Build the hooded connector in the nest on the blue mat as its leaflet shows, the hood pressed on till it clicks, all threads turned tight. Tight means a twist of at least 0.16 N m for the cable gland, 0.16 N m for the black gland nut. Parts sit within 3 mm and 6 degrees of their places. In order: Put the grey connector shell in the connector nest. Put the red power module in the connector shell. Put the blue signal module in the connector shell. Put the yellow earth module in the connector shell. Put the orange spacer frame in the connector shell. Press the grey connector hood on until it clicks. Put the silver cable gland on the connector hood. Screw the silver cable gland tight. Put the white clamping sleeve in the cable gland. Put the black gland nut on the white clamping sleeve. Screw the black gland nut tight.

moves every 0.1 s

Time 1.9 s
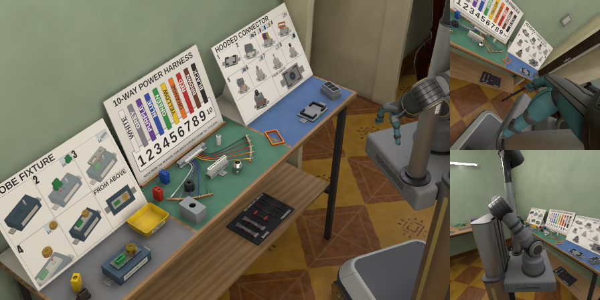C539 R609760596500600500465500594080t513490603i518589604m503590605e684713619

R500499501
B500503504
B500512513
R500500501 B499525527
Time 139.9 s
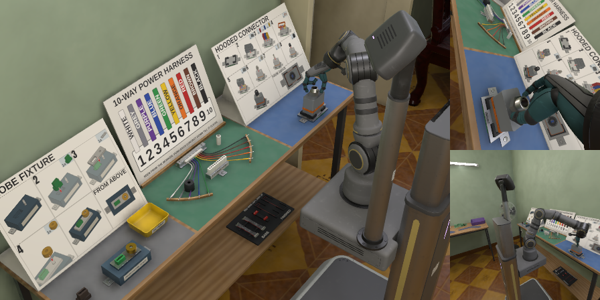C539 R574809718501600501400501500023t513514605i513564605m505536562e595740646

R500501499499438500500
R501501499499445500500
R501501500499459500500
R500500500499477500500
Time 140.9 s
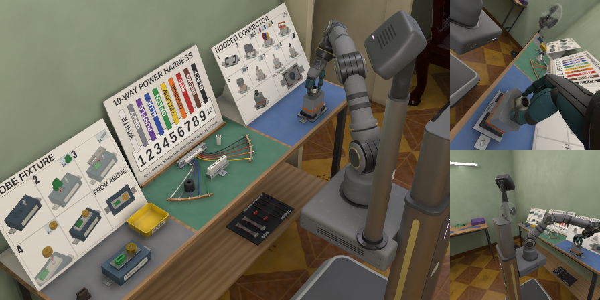C539 R575809717500600500428500431023t513514605i513564605m505536562e592751661

R500500500500501500500t500505500i500496501
R500500500500504500500t500506500i500496500
R500500500500509500500t500505500i500494500
R500500501500527500500t500500499i500494500
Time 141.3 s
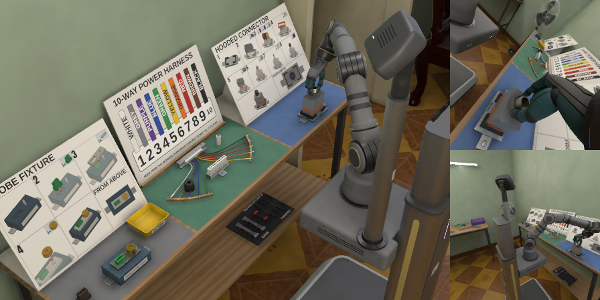C539 R575810717500600500423500436017t512519605i513559606m505536562e592750660

R499500500500546500500t500499500
R499499500500560500500t501504499i500497499
R500499500500565500500t502511498i501493498m500500498
R501499501500565500500t502517496i501488496m500500497
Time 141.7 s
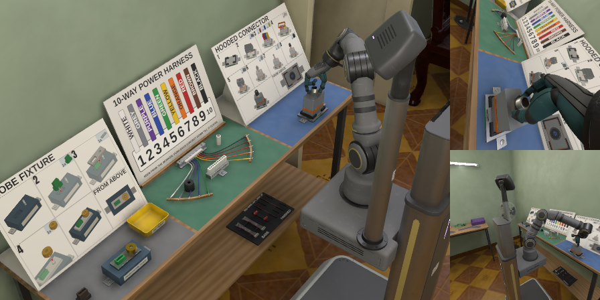C539 R574810717500600500400500502016t512519604i513558605m505537561e595741648

R500499500500565500500i501487496
R500499500500564500500m500500497
R500500500500562499500m500500497
R500499501501555500500
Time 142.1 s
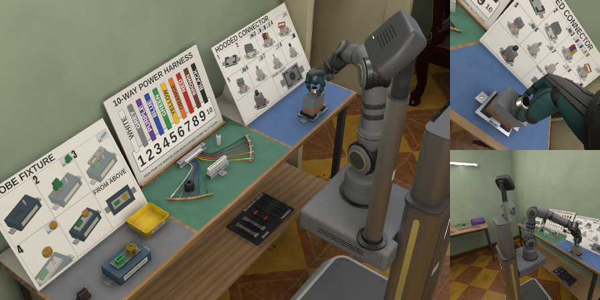C539 R575810717501600498431502572014t512520604i512559605m506537558e602735630

R500499501501548500500m500500497
R499499501501543500500
R499499501501541499500
R499499501501541499500t502513497m500500498
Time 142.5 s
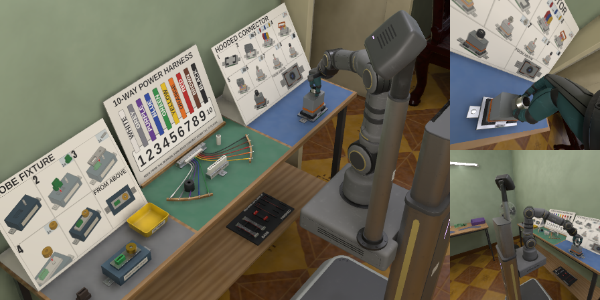C539 R575810717499600499478501598014t512521604i512559605m506537555e606734624

R499499501501542499500
R500499501500547499500
R501499502500555499500m500501499
R501499502500562498500
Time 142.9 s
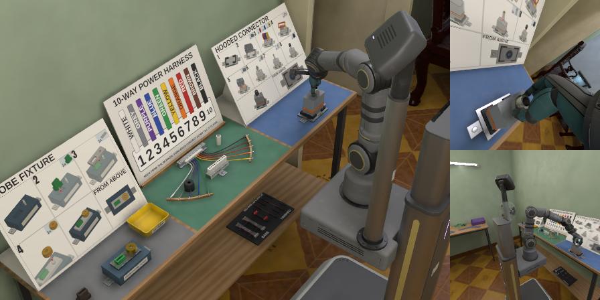C539 R575810717498600499537502593015t512521604i512559605m506537553e602735626

R500499502500565498500
R500499501500566498500
R500499501500566498500
R501499500500566499500
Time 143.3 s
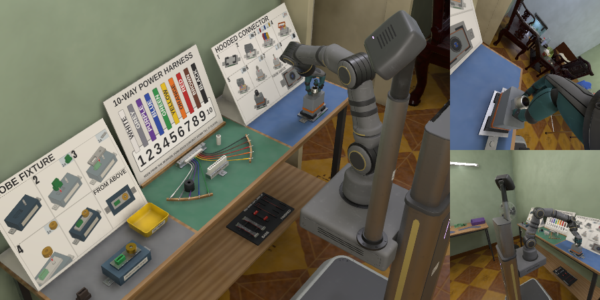C539 R575810718499600500593501537015t512520604i512559605m506538553e591739639

R500499500499566499500
R500499500499562499500
R500499500499555499500
R500499500499539499500
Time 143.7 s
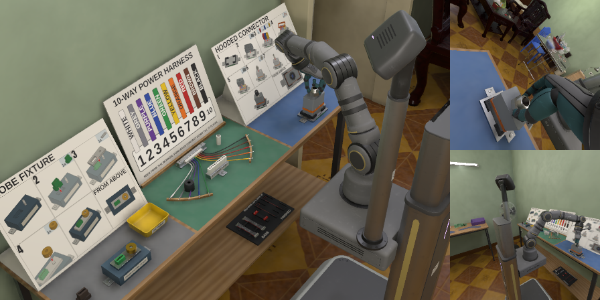C539 R575810718499600501596501472015t512520604i512559605m506538553e582748652

R500499500499521499500
hold
hold
Rt500513497
R500499500500498500500t500506499i501493499
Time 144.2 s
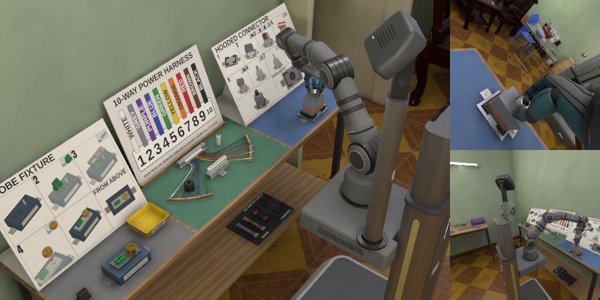C539 R575810718500600500589500455015t512520604i512559605m506538553e581751656

R500499500500492500500t500499500i500501500
R500499500500475501500
R500499500500457501500t500498500i500502500
R500499500500444500500t500498500i500502500
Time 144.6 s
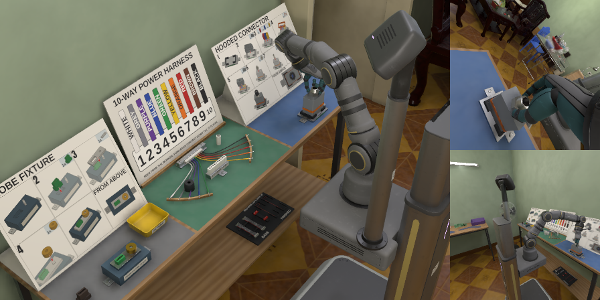C539 R575810718499600500598501479018t513519604i512560605m506538553e582747651

R500499500500440500500t500497500i500503500
R500500500500439499500t500496500i500503500
R500500500500439500500
R500500500501438500500
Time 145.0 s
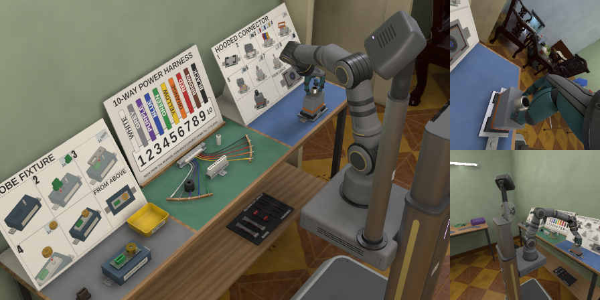C539 R575810718500600499586500551023t513515604i512564605m506538553e591738638

R500499500501439500500m500499504
R499499500500439500500m500499506
R499499500500440500500i501500500m500499506
R500500500500446501500m500500505
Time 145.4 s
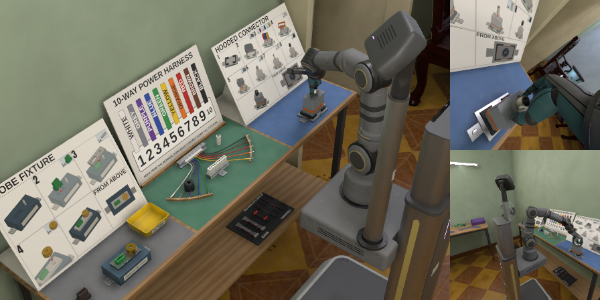C539 R574810717501600499527501596024t513514604i512564605m506536558e602735626

R501499501500453501500
R501499502500458501500m500500502
R500499502500459500500
R500500502500459500500m500500501
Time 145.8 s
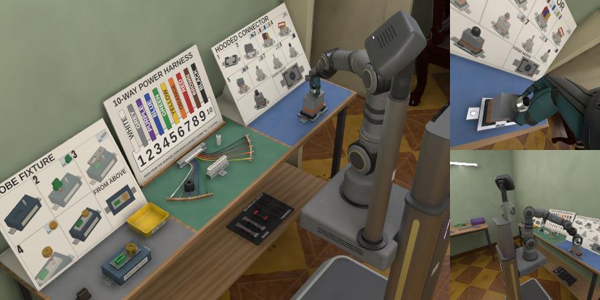C539 R575810717500600499472501596024t513514604i513564605m506536562e606734624

R500500501500458500500
R500499501500452501500
R498499501501446501500
R498498502501446502500
